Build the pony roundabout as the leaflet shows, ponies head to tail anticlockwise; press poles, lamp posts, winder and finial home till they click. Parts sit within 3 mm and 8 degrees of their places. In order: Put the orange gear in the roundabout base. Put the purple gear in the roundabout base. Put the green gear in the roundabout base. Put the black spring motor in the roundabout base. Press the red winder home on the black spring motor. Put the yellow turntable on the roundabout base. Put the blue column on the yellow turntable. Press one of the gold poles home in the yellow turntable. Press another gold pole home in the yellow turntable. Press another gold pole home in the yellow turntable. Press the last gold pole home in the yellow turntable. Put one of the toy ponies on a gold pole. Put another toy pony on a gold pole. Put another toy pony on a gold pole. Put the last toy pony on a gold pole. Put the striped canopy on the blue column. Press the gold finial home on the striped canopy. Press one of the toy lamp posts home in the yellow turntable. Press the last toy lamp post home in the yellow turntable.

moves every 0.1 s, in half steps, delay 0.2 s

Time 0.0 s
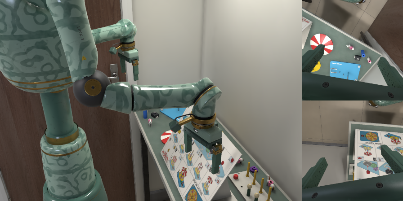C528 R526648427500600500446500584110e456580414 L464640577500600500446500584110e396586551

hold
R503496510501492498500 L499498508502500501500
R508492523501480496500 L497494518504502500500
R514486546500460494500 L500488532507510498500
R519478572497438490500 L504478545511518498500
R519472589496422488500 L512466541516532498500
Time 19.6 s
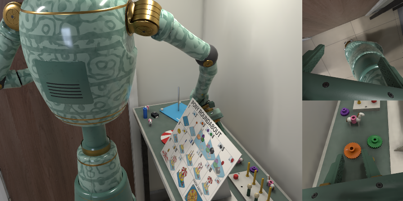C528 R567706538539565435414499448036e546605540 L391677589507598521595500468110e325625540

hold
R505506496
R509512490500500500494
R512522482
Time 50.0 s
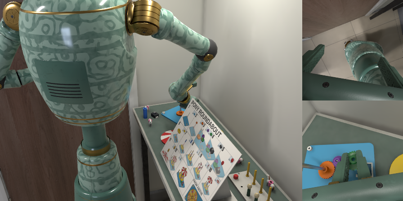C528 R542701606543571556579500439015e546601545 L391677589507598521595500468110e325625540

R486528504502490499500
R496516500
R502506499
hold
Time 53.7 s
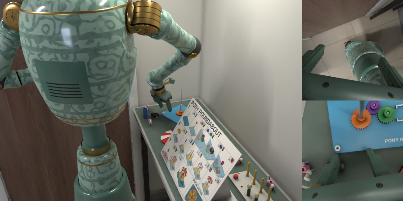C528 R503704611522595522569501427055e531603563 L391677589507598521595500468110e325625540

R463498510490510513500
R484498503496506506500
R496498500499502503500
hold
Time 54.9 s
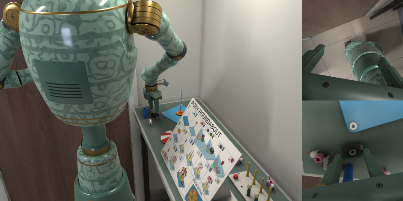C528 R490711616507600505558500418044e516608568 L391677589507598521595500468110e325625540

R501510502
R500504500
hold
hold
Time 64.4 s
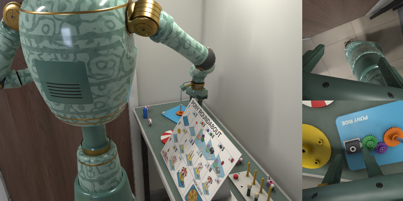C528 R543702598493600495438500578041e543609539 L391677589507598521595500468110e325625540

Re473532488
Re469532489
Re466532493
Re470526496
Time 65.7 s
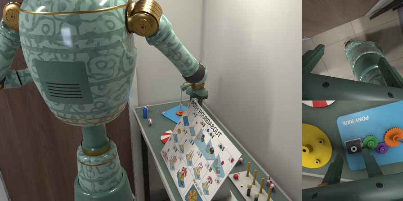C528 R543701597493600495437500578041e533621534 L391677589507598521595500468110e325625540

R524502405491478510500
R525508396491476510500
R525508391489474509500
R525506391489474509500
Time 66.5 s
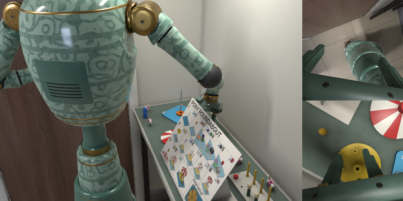C528 R553702555486596477415500552041e544614508 L391677589507598521595500468110e325625540

R527494390487474506500
R528494392485474504497
R528496392485474504500
R529498391486474504500
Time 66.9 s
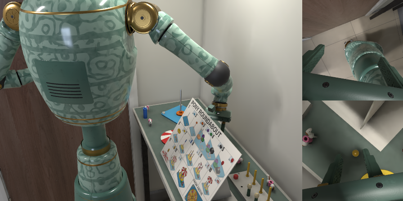C528 R559702531487593466406500535041e548607496 L391677589507598521595500468110e325625540

R529502391486474504500
R530506393487474501500
R530508398487476501500e495486469
R528508408489478500500
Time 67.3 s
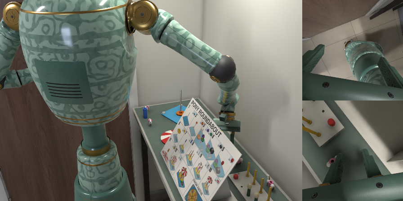C528 R565702507492588454401499516038e551600488 L391677589507598521595500468110e325625540

R519506433491484499500
R512502462496490500500
R504502485
hold
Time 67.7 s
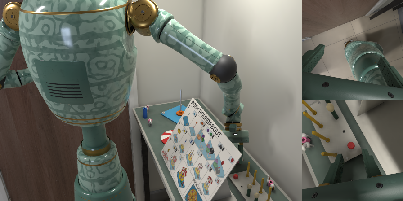C528 R570703489499585447400499501038e550597483 L391677589507598521595500468110e325625540

hold
hold
R500506496
R501514491499500498493
R499526483
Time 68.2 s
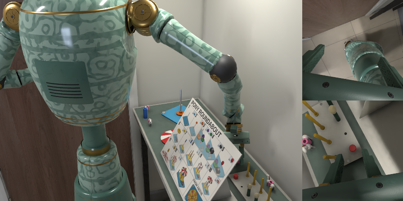C528 R571704488499585447400499500038e550597482 L391677589507598521595500468110e325625540

R499536477499500498496
R499536478
R500530480
R499520487
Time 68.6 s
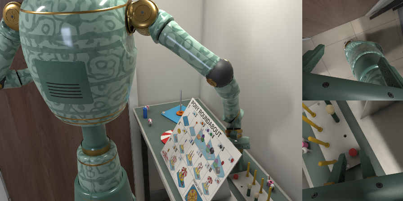C528 R571710484500585447400500500027e546604483 L391677589507598521595500468110e325625540

R499508494
R500502500
hold
R500500500
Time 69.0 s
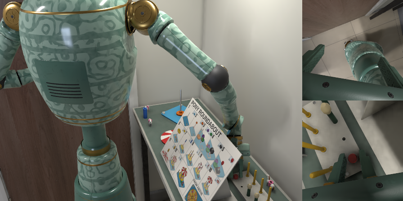C528 R571714482500585447400501500027e544606483 L391677589507598521595500468110e325625540

R500500500500500500481
hold
hold
hold
hold
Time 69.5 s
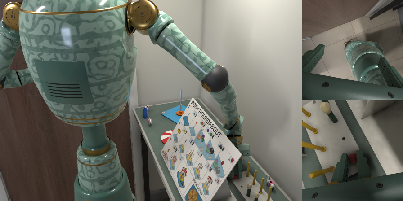C528 R571714482500585447400501500017e544606484 L391677589507598521595500468110e325625540

hold
R500494500
R500488500
R499474503
R495460509498502501500
R480462535494508502500
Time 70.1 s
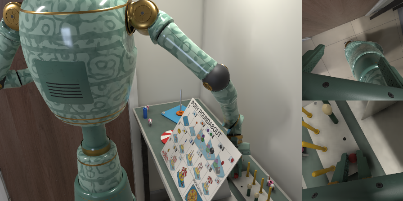C528 R571712482501585447400501500017e545605483 L391677589507598521595500468110e325625540

R467470564492512501500
R465476591492506501500
R473478605494496501500
R490476609500482500500
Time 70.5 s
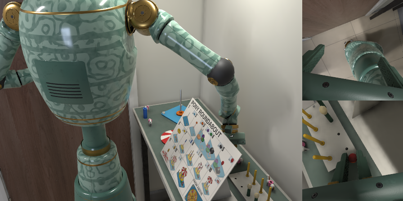C528 R566705492497582444400501505017e548600484 L391677589507598521595500468110e325625540

R504474605504468500500
R510476600507460501500
R511478596507456501500
R504478594505454502500
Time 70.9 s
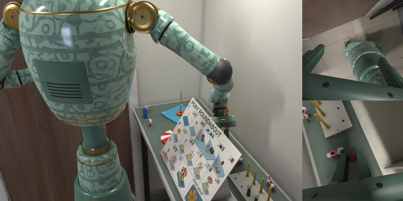C528 R565699516507583444401500488017e549604493 L391677589507598521595500468110e325625540

R497480593504454500500
R488484592504456500500
R478490595503456501500
R471492593500454500500
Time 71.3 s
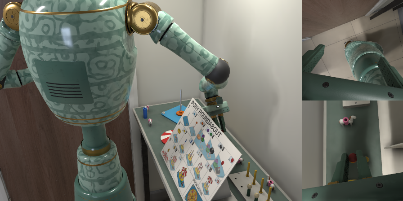C528 R565695537524585453411500455017e549607501 L391677589507598521595500468110e325625540

R466496593499454498500
R465500591501456497500
R465502591502456499500
R464504589500454500500
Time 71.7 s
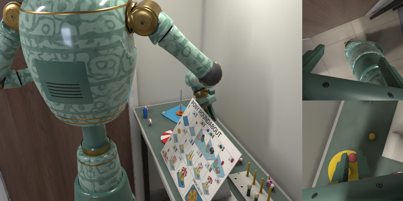C528 R559694558539585464431501427017e545614511 L391677589507598521595500468110e325625540

R466508587499452498500
R467510584502452499500
R468512583502454499500
R469518581500454500500
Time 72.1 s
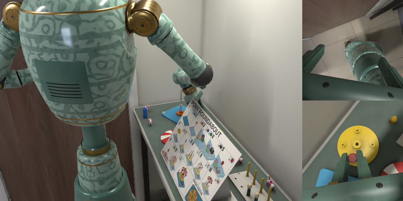C528 R551695578549585480461501408017e539619523 L391677589507598521595500468110e325625540

R471522574500456500500
R478530555503466501500
R486536532503480501500
R495530513501490502500
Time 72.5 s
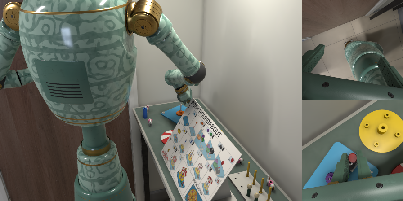C528 R544699595554584497494501400017e533620533 L391677589507598521595500468110e325625540

R499518503
hold
hold
hold
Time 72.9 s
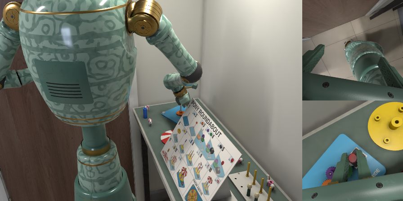C528 R543704598553585501501501400017e530621537 L391677589507598521595500468110e325625540

hold
R501500497
R501504497500502500500
R501508497
R501508497
R501508497
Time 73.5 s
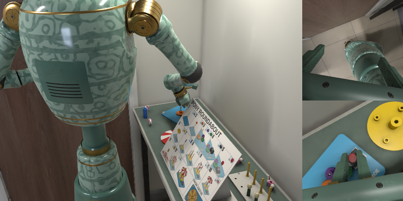C528 R544705598553585501500501400017e530621537 L391677589507598521595500468110e325625540

R502510499
R500510500
R502510499
R502510499
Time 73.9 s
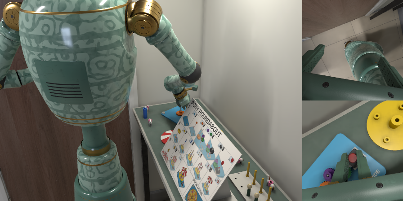C528 R544707598553585501500501400017e529622537 L391677589507598521595500468110e325625540

R504514498
R504518498
R506522498
R506522499
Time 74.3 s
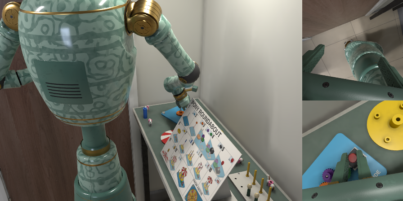C528 R544708598554584501500501400017e528622538 L391677588507598521595500468110e325625540

R506524498
hold
R503504503500500500500
R503504501499500503500
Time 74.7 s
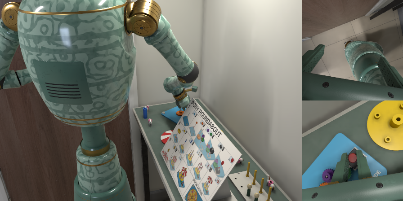C528 R544708598554584501500501400017e528622538 L391677588507598521595500468110e325625540

hold
R502504499
hold
hold
